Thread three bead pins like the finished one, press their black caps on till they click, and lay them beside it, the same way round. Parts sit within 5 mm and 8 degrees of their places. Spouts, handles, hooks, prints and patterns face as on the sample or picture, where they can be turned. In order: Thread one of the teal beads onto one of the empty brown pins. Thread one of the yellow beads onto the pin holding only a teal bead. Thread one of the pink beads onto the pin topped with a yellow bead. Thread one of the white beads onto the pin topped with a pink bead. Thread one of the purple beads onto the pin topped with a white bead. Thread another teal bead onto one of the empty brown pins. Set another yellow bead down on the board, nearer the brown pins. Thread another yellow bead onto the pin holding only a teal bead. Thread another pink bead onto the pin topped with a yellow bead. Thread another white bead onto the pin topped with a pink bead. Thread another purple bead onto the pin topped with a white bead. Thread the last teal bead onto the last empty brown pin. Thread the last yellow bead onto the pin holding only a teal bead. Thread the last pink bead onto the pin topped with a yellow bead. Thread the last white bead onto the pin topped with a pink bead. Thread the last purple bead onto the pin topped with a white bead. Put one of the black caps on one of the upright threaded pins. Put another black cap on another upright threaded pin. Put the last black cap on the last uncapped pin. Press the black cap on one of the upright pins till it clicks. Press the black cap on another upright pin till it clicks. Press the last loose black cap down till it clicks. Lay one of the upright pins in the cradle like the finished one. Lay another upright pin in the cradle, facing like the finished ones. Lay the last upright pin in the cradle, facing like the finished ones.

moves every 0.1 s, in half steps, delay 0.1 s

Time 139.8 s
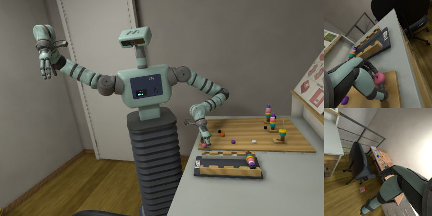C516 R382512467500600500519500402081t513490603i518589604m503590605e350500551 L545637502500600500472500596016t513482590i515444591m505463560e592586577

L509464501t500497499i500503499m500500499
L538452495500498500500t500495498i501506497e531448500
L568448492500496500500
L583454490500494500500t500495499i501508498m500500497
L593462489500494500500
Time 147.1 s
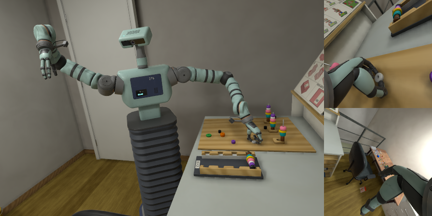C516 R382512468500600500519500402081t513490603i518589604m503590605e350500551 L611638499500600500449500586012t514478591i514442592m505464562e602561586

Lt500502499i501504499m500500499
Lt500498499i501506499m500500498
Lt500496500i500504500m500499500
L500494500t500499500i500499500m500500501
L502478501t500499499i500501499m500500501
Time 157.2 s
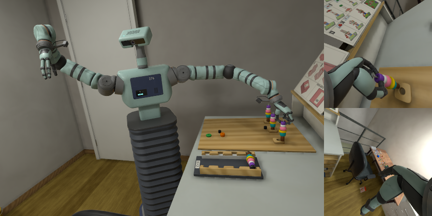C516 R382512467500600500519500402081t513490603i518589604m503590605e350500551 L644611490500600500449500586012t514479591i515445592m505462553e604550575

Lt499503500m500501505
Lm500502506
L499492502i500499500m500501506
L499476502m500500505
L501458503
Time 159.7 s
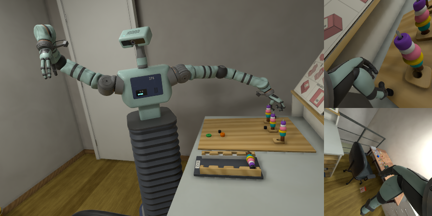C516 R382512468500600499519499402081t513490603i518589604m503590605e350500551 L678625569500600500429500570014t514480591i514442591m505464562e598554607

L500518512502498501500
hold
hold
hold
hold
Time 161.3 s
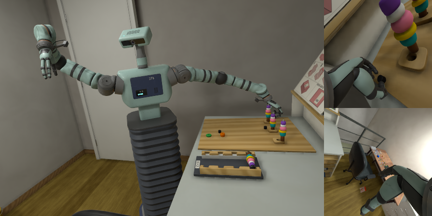C516 R382512468500600499519499402081t513490603i518589604m503590605e350500551 L678636573499600500428500569014t514479591i514442591m505464562e597563604

L497504501t500496500i500503500
Lt500497499i500502499m500500499
L498496499t500504499i500501499m500500501
Lt500501499i501504499m500500499
Lt500498499i501506498m500500498
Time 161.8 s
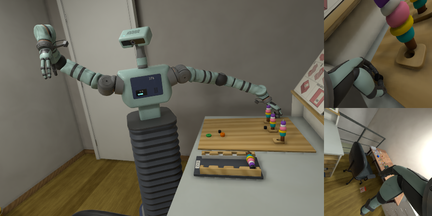C516 R382512468500600499519499402081t513490603i518589604m503590605e350500551 L678637573500600500428500569008t514476590i515446591m505464562e597565603

L500494500t500496499i501506498m500500497
L500478500m500500497
L498458499t501495498i501505498m500500497
L491436495i501506498
L482420487t501495498m500500497
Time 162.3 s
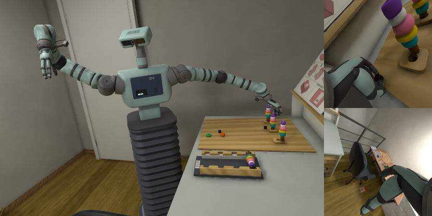C516 R382512468500600500519500402081t513490603i518589604m503590605e350500551 L678631573500600500428500569006t515475590i515449591m505464558e597561606

L471414478500498500500
L462412470499494502500e490402529
L454416460499494502500m500500498e486420527
L448420455499496502500e478460540
L448420455499496502500e474500550
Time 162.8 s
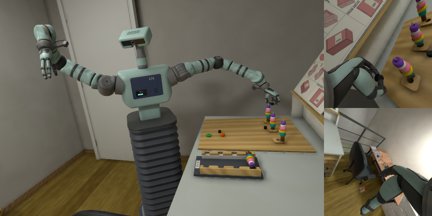C516 R382512468500600500519500402081t513490603i518589604m503590605e350500550 L668609565500600501426499567006t515475590i515449591m505464555e596537614

L454428460498496499500m500499499e480518541
L465462472498496499500e487522525
L478494482500496500500e497526510
L490502489
hold
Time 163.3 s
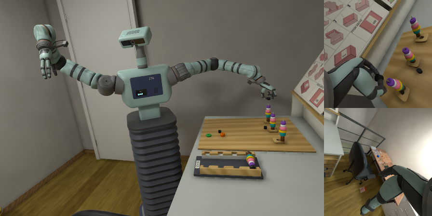C516 R382512468500600499519499402081t513490603i518589604m503590605e350500550 L658598557500600500423500564006t515475590i515449591m505463553e591539623

hold
hold
L498508499
L498518499e500520500
L500520500e499528502
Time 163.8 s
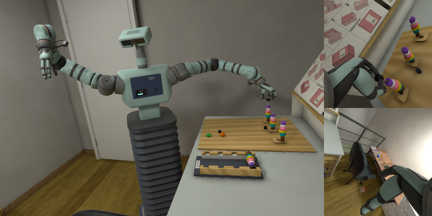C516 R382512468500600499519499402081t513490603i518589604m503590605e349500550 L658600556500600500423500564006t515475590i515449591m505463553e591540623

L500518500t500497499i501505498e499528502
L499514497t500499499i500502499e499522502
L498514499t500501500i500499500e497522501
L498508499t500502500e496524502
Lt500503501i500498500e496518502
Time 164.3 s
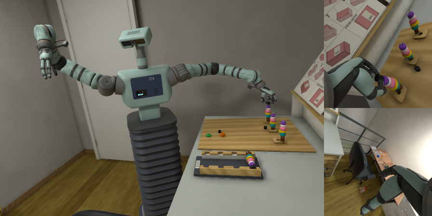C516 R382512468500600499519499402081t513490603i518589604m503590605e350501550 L658606556500600500423500564007t515475590i515448592m505463553e591547623

Lt500503500i500498500
L500498500t499504500i499496500
Lt499502500i499495500m500501503
Lm500501506
L498494499m500501506
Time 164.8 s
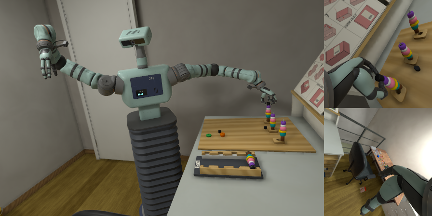C516 R382512468500600499519499402081t513490603i518589604m503590605e350500550 L659606556500600500423500564014t514480590i514443592m505463555e591550623

L498476499m500500505e498502503
L497458498m500499504e498506503
L494456491500498500500e495512504
L488462486500492500500e498516499
L487478483500482500500e499514497
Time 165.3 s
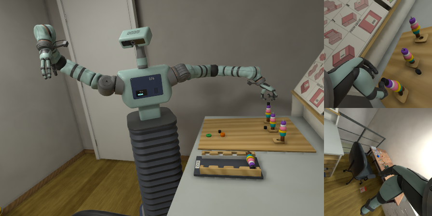C516 R382512468500600500519499402081t513490603i518589604m503590605e350500550 L658598555500600500422500563015t514480590i514442592m505463562e590551624

L489494484500472500500e500514496
L487502483500468500500
L486506480500468500500
L483514478500466500500
L481518477500466500500
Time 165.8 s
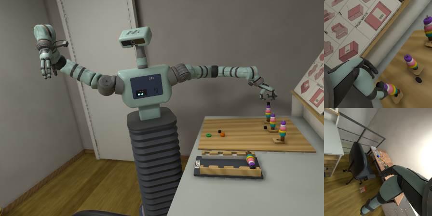C516 R382512468500600499519499402081t513490603i518589604m503590605e350500550 L654599550500600500408500539015t514480590i514442592m505463562e591553622

L482522475500468500500
L482524475500468500500
L481524477500466500500
L485524479500466500500
L485526482500466500500
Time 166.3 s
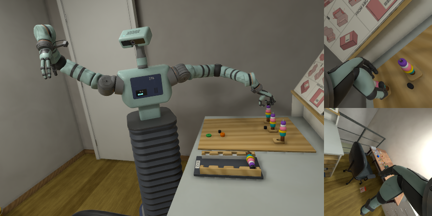C516 R382512468500600500519499402081t513490603i518589604m503590605e350500550 L649606544500600500400500508015t514480590i514442592m505463562e596550615

L487528483499468502500
L488530486499472502500
L488534486500476500500
L488554486500486500500
L488572486
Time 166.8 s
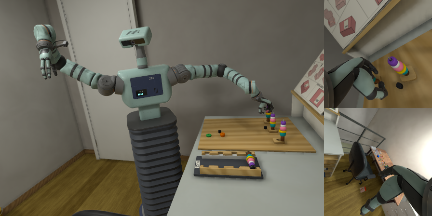C516 R382512468500600500519499402081t513490603i518589604m503590605e350500550 L646616540500600500402500481015t514480590i514442592m505463562e600550604

L492566490
L496548495
L498524499
hold
hold
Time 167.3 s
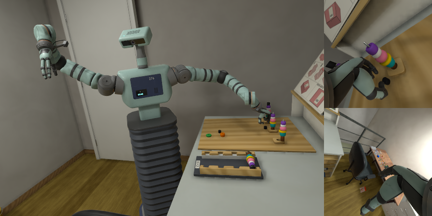C516 R382512468500600500519500402081t513490603i518589604m503590605e350500550 L645630538500600500402500481015t514480590i514442592m505463562e599561600

L497496501
L497498501
L500512500
L501526498
L499530497
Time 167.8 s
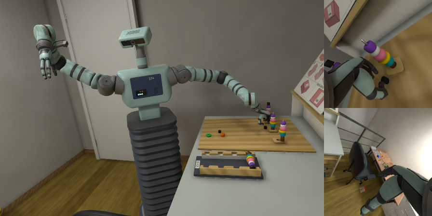C516 R382512468500600500519500402081t513490603i518589604m503590605e350500550 L645632538500600500402500481015t514480590i514442592m505463562e599562600

L498526499t500497500i500503500
L497516501t501492500i501509500
Lt500497500i500501499
L500498500t500497499i500503498m500500499
Lt499503500i500502500m500501500
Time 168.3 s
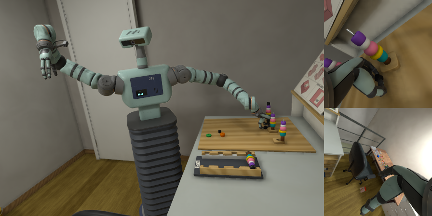C516 R382512468500600500519500402081t513490603i518589604m503590605e350500550 L645637537500600500402500481008t514475591i515446591m505463562e598566599

Lt500501499i501505499m500500499
Lt500498499i501506499m500500497
L499494502t501495498i501506497m500500497
L497482501i501505499m500500497
L496464500m500500497
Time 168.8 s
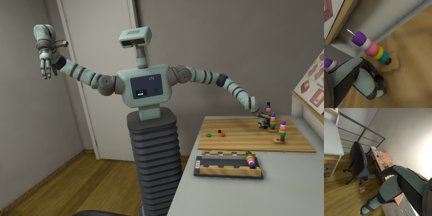C516 R382512468500600500519500402081t513490603i518589604m503590605e350500550 L645637538500600500402500481007t514476590i515449591m505463559e598566599

L484444500500506500500i501505498
L471430501500512500500m500500497
L467430496500518500500i500506497
L475436492500524500500t500495498i501506497m500500498
L499434483500526500500m500500498
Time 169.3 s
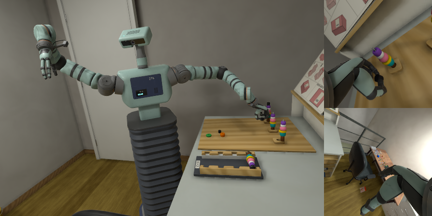C516 R382512468500600500519500402081t513490603i518589604m503590605e350500550 L639621537501600500400500492006t515475590i515449592m506463555e600554603

L524432472502526501500
L542436465502522501500t500497499i501505498m500499498
L550444465500518500500t500499499i500503498m500499500
L543456472498514499500m500500501
L529472483498508499500m500500502
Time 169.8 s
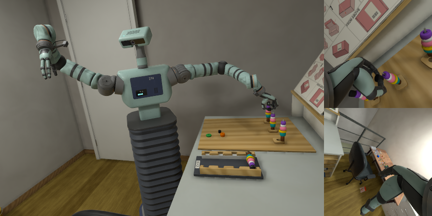C516 R382512468500600500519500402081t513490603i518589604m503590605e350500550 L648605529500600500401500513007t514475590i515449592m506462553e601545602

L514484492500504500500
hold
hold
hold
Li501504499
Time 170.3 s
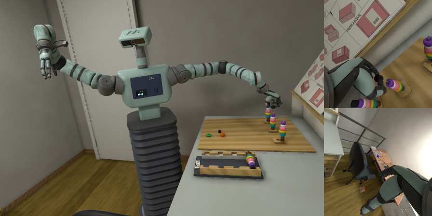C516 R382512468500600500519500402081t513490603i518589604m503590605e350500550 L650602527500600500401500516007t515475590i515449591m505462555e601544600

Li501504498
L499498502
L499500502
Lt500498499m500500499
Li501505498
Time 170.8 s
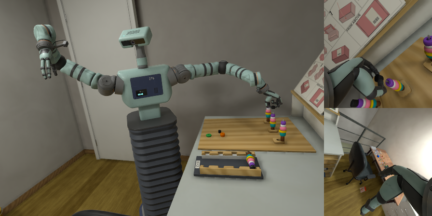C516 R382512468500600500519500402081t513490603i518589604m503590605e350500550 L650603527500600500401500516007t515475590i515449591m505462555e601545600

hold
hold
L498506499
L498516499
L498518499
